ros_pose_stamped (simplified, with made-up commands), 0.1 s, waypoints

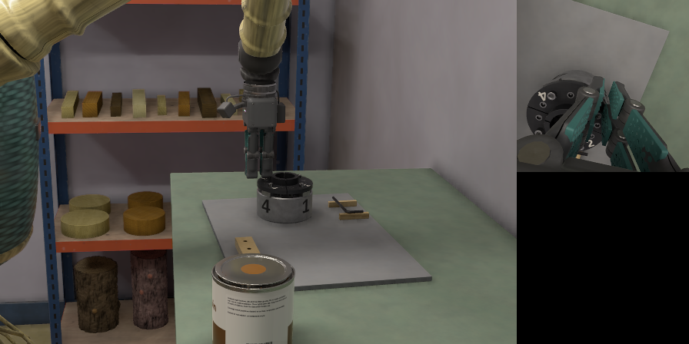R 608 113 97, 1 0 -100, 4 100 0, 9. Base. Camera 300 -1291 517, 21 94 -29, 98 -21 2
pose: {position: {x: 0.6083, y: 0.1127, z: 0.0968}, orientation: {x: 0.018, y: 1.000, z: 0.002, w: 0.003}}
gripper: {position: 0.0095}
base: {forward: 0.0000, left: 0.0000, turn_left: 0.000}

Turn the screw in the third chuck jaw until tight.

pose: {position: {x: 0.6135, y: 0.1266, z: 0.0966}, orientation: {x: 0.344, y: 0.939, z: 0.001, w: 0.003}}
gripper: {position: 0.0068}
base: {forward: 0.0006, left: 0.0000, turn_left: 0.000}
